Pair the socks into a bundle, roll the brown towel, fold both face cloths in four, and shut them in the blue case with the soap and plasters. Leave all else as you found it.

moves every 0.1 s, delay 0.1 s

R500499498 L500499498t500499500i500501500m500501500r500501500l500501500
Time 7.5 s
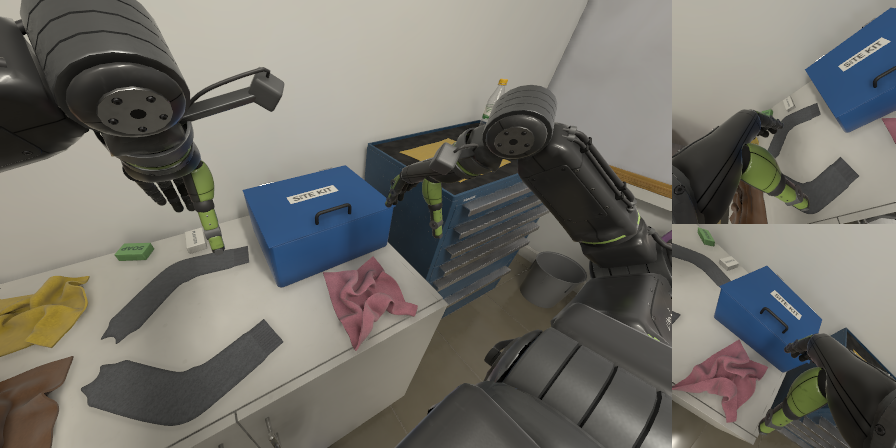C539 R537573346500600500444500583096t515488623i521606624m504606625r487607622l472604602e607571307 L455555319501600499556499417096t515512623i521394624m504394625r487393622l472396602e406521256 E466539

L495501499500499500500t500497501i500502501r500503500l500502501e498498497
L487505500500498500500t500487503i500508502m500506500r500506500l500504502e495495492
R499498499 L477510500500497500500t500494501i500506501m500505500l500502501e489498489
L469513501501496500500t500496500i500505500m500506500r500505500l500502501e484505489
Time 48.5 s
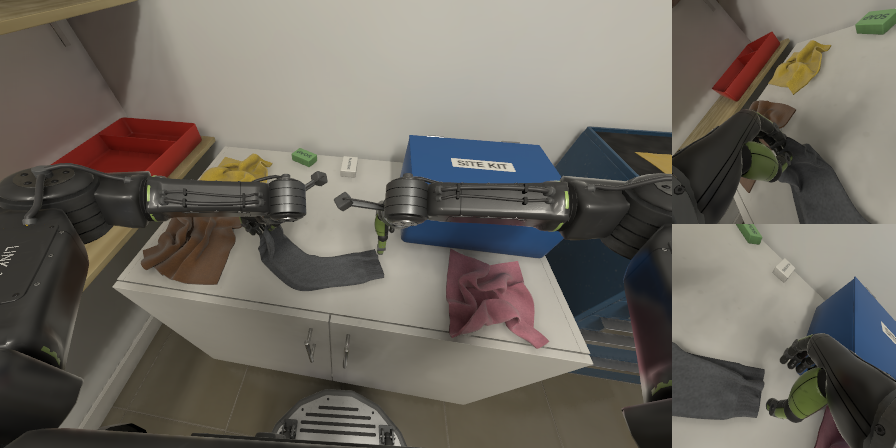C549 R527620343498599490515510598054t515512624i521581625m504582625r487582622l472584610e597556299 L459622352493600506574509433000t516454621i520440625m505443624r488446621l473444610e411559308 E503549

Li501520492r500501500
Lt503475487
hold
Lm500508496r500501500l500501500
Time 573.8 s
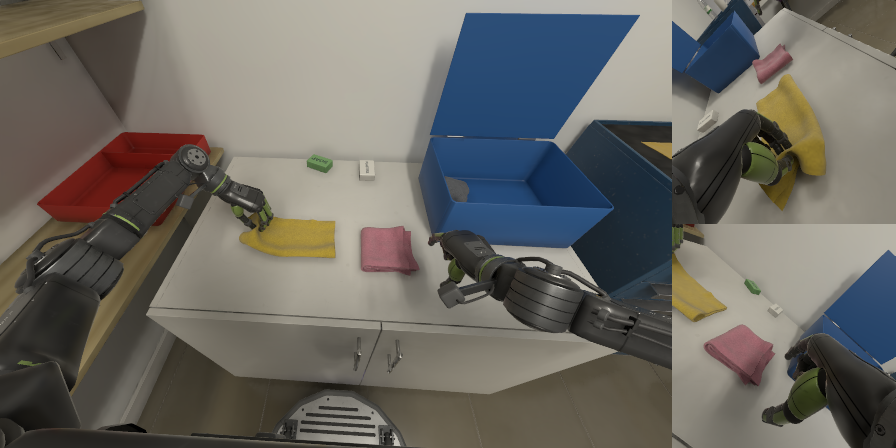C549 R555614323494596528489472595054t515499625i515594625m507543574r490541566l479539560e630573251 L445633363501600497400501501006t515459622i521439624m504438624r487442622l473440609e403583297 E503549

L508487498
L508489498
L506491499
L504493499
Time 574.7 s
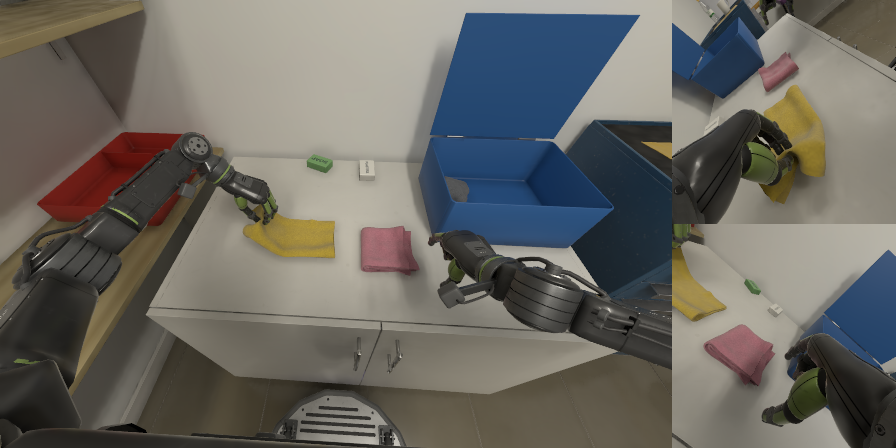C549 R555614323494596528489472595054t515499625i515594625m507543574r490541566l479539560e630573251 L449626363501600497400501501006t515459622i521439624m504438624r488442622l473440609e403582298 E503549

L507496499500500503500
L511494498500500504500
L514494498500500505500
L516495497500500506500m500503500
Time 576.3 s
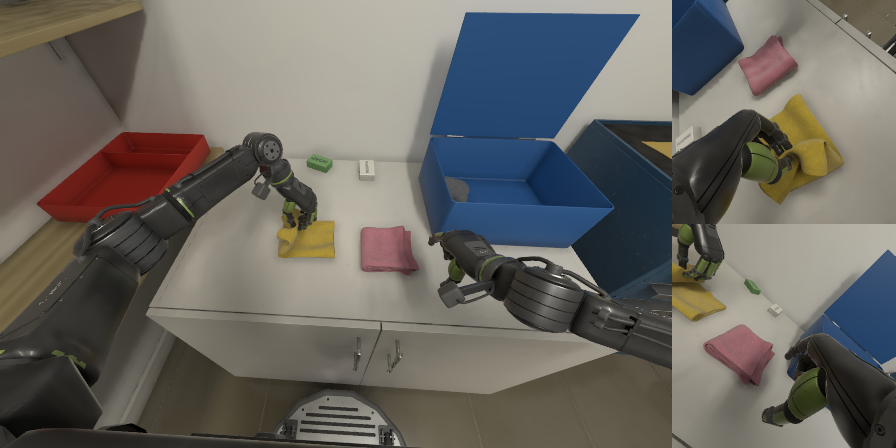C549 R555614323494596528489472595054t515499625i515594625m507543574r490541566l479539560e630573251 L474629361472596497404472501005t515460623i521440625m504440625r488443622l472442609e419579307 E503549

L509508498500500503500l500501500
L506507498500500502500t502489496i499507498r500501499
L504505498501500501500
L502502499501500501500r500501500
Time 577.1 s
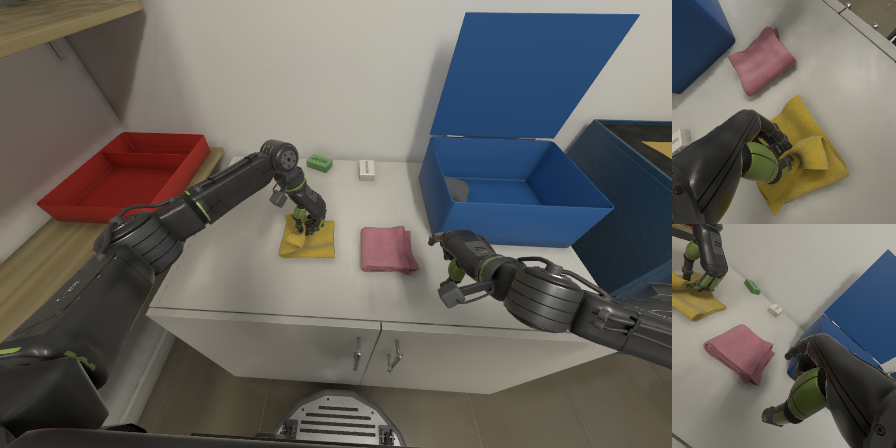C549 R555614323494596528489472595054t515499625i515594625m507543574r490541566l479539560e629573251 L478634361467594497406467501004t515460623i521441625m504440625r488445622l472443609e424581308 E503549

L500499499m500504499
R499499499 L502500498t502488496l500501500
L505501498
L506502499i499508498
L506502499m500504498r500501500
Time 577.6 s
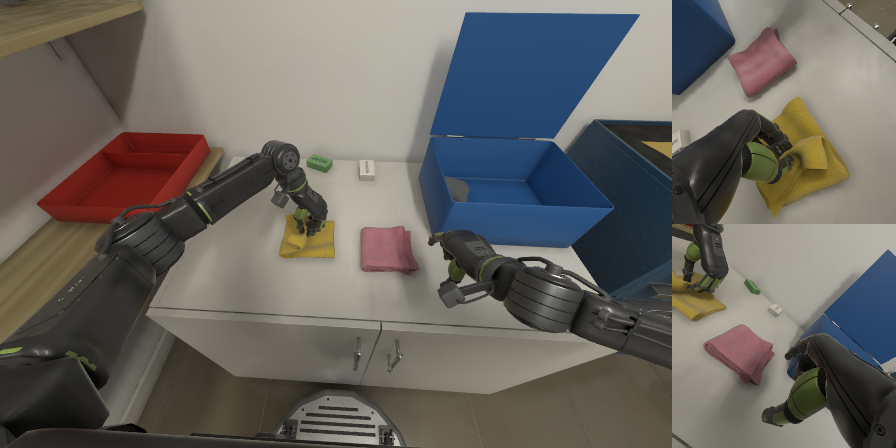C549 R555614323494596528489472595054t515499625i515594625m507543574r490541566l479539560e630573251 L479634361467594497406467501004t515460623i521441625m504441625r488445622l472444609e425581309 E503549

L505502499t502487495
L505501499m500505498l500501500
Li500508497
hold
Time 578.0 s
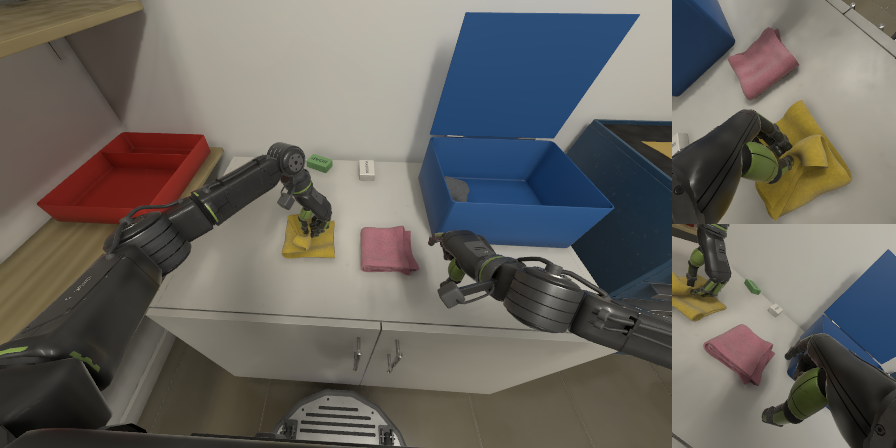C549 R555614323494596528489472595054t515499625i515594625m507543574r490541566l479539560e629573251 L482635361467594497406467501004t515460623i521441625m504441625r488446622l472444609e427581309 E503549

L499499499
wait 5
L498499499
hold
L499499499
hold
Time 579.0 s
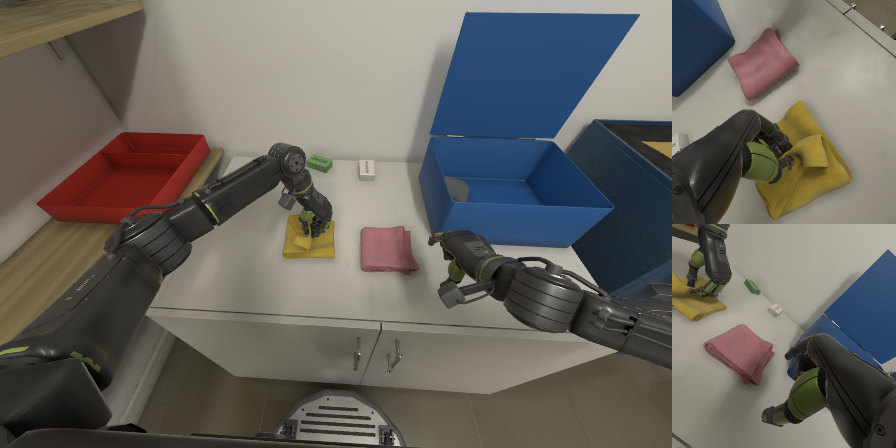C549 R555614323494596528489472595054t515499625i515594625m507543574r490541566l479539560e629573251 L482636361467594497406467501004t515460623i521441625m504441625r488446622l472445609e427582309 E503549

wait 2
Lt502489496i499507498m501504499l500499500
L500498499t501495498i500504498m501502499r500498500l500497500
L501498499500500499500t500505501i500498500m500498500r500493500l500494500
L501497499t500508501i500497500m500496500r500492500l500494500
L500497499500500499500t500512501i500493500m500493500r500492500l500493500
L501497499500500499500r500494500l500493500
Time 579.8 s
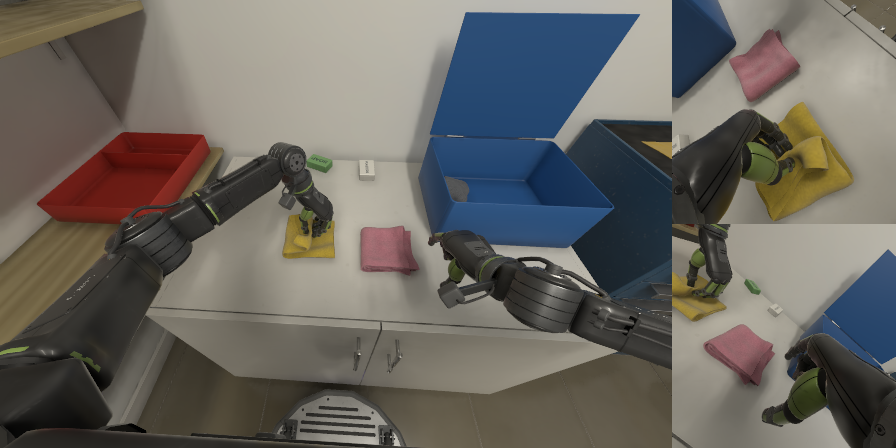C549 R555614323494596528489472595054t515499625i515594625m507543574r490541566l479539560e629573251 L482635361467595497405467501010t515465624i521439625m504440625r488440622l472439609e427582309 E503549

L501497499500500498500t500508500i500493500m500494500r500493500l500491500
L501496499t500504500
L501496499500500499500t500505500i500494500m500494500r500493500l500493500
L502495499500500498500i500496500
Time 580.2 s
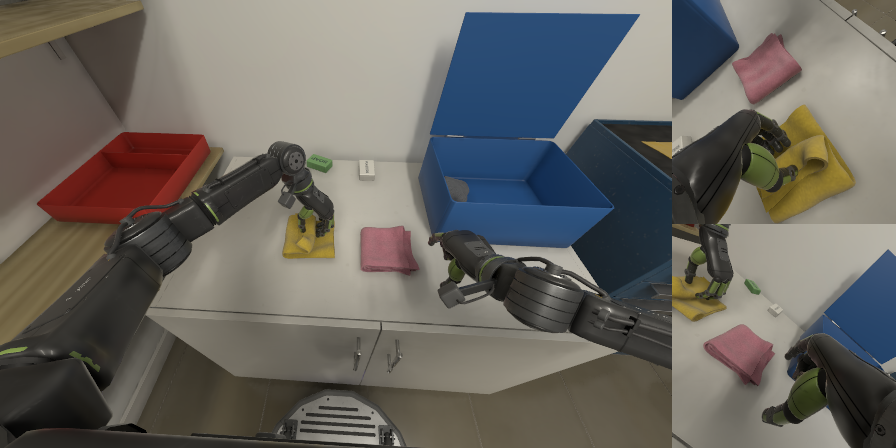C549 R555614323494596528489472595054t515499625i515594625m507543574r490541566l479539560e629573251 L483634360469595497405469501028t515475624i521432625m504432625r488432622l472430609e427582309 E503549

L502495499500500497500t500506500i500494500m500494500r500494500l500494500
L502494499
L502493499500500497500t500507500i500494500m500494500r500494500l501494500
L502492499500500496500
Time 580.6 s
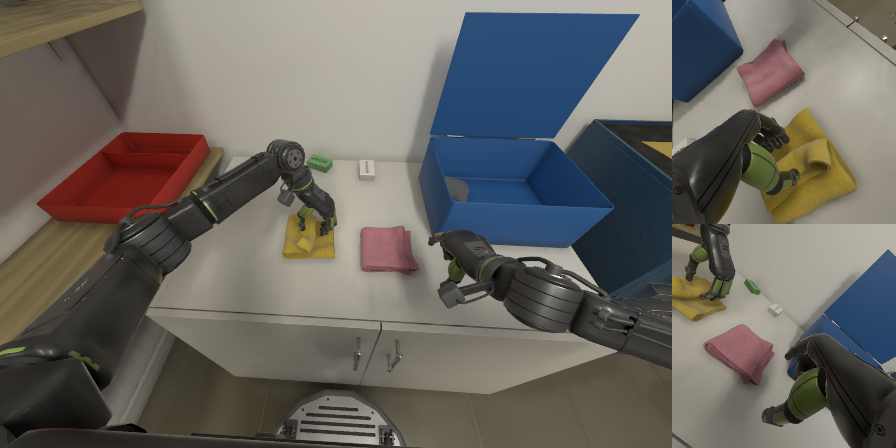C549 R555614323494596528489472595054t515499625i515594625m507543574r490541566l479539560e629573251 L485632360472596497404472501040t515481625i521425625m504426625r487425622l472423609e427581309 E503549

L501491499500499495500t500506500i500494500m500494500r500493500l500494500
L501489499500499494500
L500487499500498493500t500506500i500494500m500494500r500494500l500494500
L500485499500498492500m500495500
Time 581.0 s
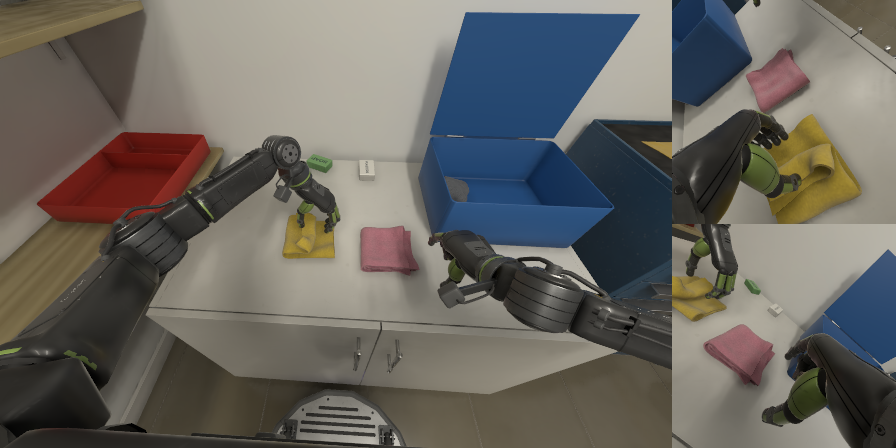C549 R555614323494596528489472595054t515499625i515594625m507543574r490541566l479539560e629573251 L486629360479598497402479500053t514487625i521419625m504419625r487418622l472416610e425581308 E503549

L498483499500496491500t501506500i500495500m500494500r500495500l501498500
L496481498501494490500l500497499
L495482498501494491500t500504500i500496500m500497500r500496500l500497499
L496485498500495493500t500502500i500498500l500497499
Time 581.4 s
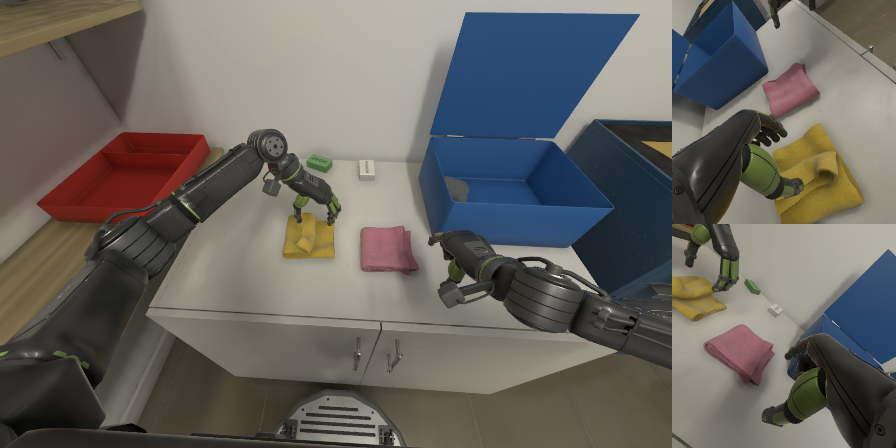C549 R555614323494596528489472595054t515499625i515594625m507543574r490541566l479539560e629573251 L486622360492600497400492494066t515494625i521413625m504412625r487412622l473411609e420582306 E503549

L497490498500497496500
L498496499500498498500
L499498499
hold
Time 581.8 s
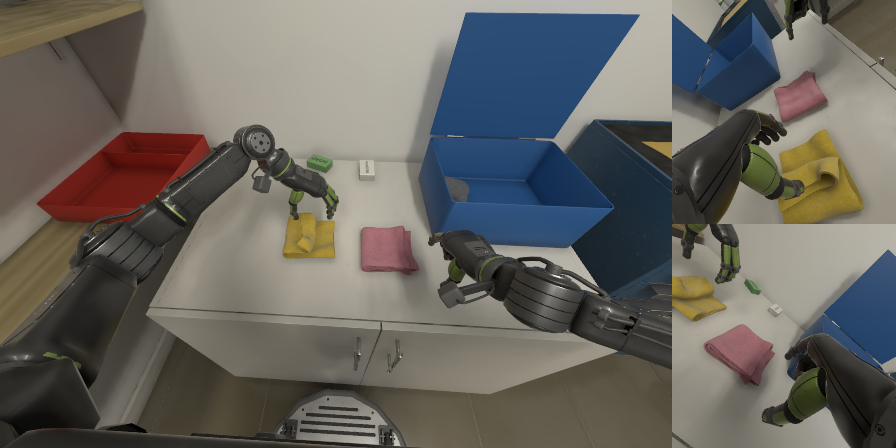C549 R555614323494596528489472595054t515499625i515594625m507543574r490541566l479539560e630573251 L485618360499600497401499489069t515495625i521411625m504411625r487410622l473409608e416583305 E503549

hold
R499499499 L496501499500501497500t500502500i500498500m500498500r500499500l500499500
L492503499501502493500t500504500i500496500m500496500r500497500l500497499e490504493
L487505500501502489500
